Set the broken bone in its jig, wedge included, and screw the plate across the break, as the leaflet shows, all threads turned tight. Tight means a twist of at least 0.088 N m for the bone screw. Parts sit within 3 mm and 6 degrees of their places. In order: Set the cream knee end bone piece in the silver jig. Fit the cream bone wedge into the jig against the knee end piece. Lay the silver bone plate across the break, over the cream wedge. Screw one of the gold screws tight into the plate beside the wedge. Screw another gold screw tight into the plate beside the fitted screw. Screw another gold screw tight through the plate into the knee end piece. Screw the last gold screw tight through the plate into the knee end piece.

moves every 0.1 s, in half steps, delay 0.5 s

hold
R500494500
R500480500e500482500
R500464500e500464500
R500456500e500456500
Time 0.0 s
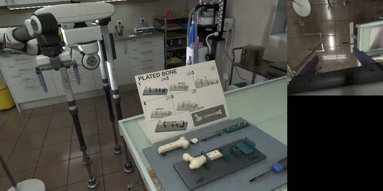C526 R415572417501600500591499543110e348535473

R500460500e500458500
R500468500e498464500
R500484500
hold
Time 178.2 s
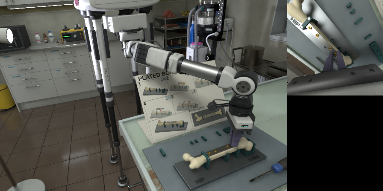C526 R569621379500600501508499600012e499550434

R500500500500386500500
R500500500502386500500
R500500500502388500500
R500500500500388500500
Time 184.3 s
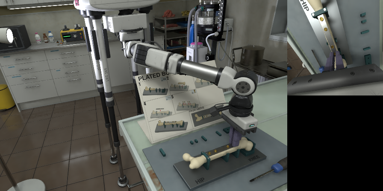C526 R569622379500600501485499599007e499550434

R500496500500492500500
R500498500500456500500
R500500500500416500500
R500500500500396500500
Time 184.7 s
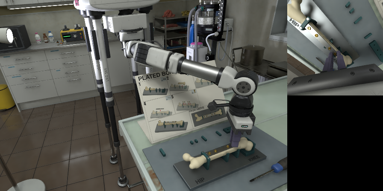C526 R569622379500600501515499599013e500550435

R500500500500392500500
R500500500500392500500
R500500500500392500500
R500500500502392500500
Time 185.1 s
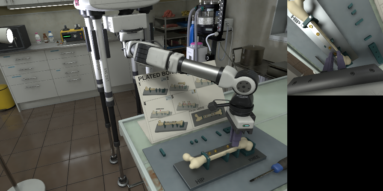C526 R569621380499600501493499600013e500550434

R500500498502392500500
R500500500500392500500
R500500500500392500500
R500500500500394500500
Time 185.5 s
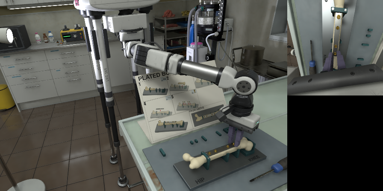C526 R569621380499600501430499572013e499551434

R500500500500394500500
R500500500500392500500
R500500500502392500500
R500500500502392500500
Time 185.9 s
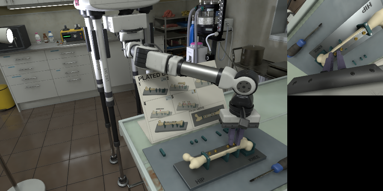C526 R569621380499600501401499490013e499553434

R500500500500392500500
R500500500500392500500
R500500500500392500500
R500500500502392500500
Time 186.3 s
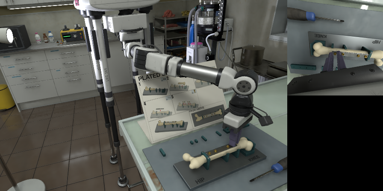C526 R569621379499600500430500429013e498554434

R500500500502392500500
R500500500500392500500
R500500500500400500500
R500500500500438500500
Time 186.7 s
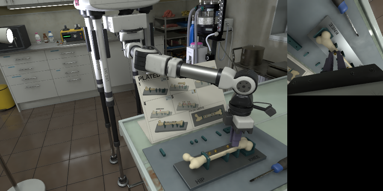C526 R569621380499600500503500400013e498555434

R500500500500476500500
R500500500500496500500
hold
hold
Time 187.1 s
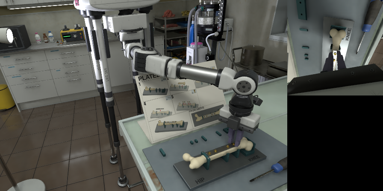C526 R569621380500600501574501432013e498556434

R500502500
R500504500500500500487
R500504500
hold
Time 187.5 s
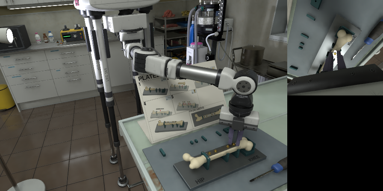C526 R569621379500600501590500456013e498556434

hold
hold
hold
R500500500500508500500
R500500500500544500500
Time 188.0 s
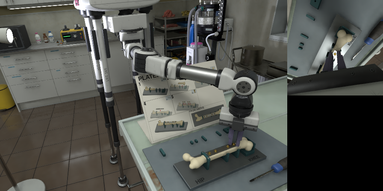C526 R569622380500600501590501455013e498557434

R500500500500582500500
R500500500500600500500
R500500500500602500500
R500500500500604500500
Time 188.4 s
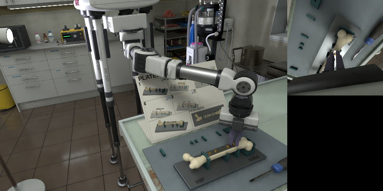C526 R569622380500600501589501455007e498557433

R500500500500604500500
R500500500498604500500
R500500500498604500500
R500500500500604500500
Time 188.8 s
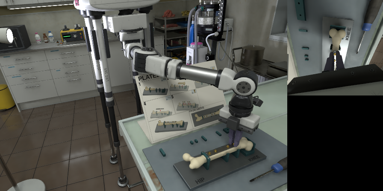C526 R569622380500600501557501418007e498556434

R500500500500604500500
R500500500500604500500
R500500500500604500500
R500500500500604500500
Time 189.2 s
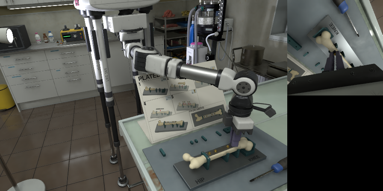C526 R569622380500600501484501401007e498555434

R500500500498604500500
R500500500498604500500
R500500500500604500500
R500500500500600500500
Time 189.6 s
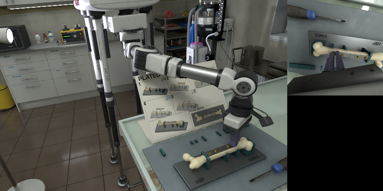C526 R569622380500600501420500441007e498555434

R500500500500594500500
R500500500500592500500
R500500500500586500500
R500500500500554500500
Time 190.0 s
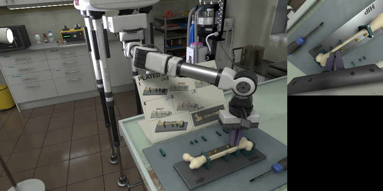C526 R569622379500600500401500513007e498553434

R500500500500520500500
hold
hold
R500500500500500500510
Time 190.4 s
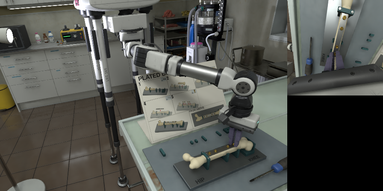C526 R569622380500600501434499575007e499552434

R500500500500500500505
hold
hold
hold
hold
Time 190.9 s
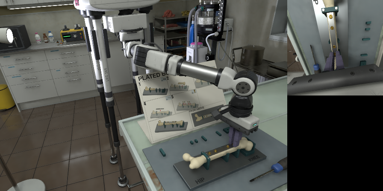C526 R569622380500600501454499589007e499552434

hold
hold
R500486500
R500470500500500500540
R500442500500500500540
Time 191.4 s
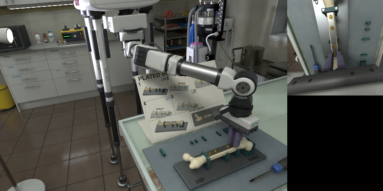C526 R569622380500600501454499589012e499552434

R500418500500500500540
R500406500500500500540
R500408500500500500540
R500428500500500500540
R500456500500500502540
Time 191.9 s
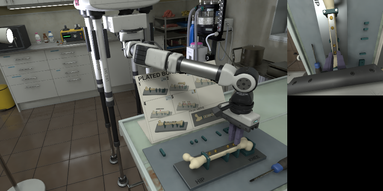C526 R569618380500600501454499589012e499550434

R500480500500500502540
R502494500500500500527
hold
hold
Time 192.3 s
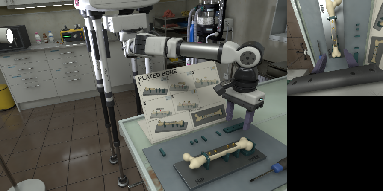C526 R569598379500600501454500589062e499542436

hold
hold
R500510500500482500460
R500522500500464500460
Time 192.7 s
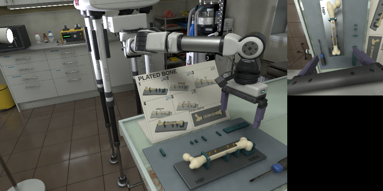C526 R570594379500600501454499589110e500539437

R500542500500448500460
R500558500500438500500
R500572500500434500460
R500576500500434500460
R500566500500434500460
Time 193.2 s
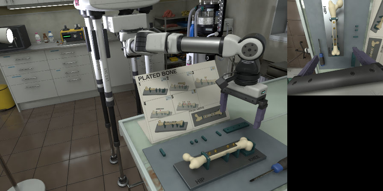C526 R569596379500600501446499584110e500539437

R500548500500436500460
R500532500500446500460
R500520500500458500460
R500510500500476500471
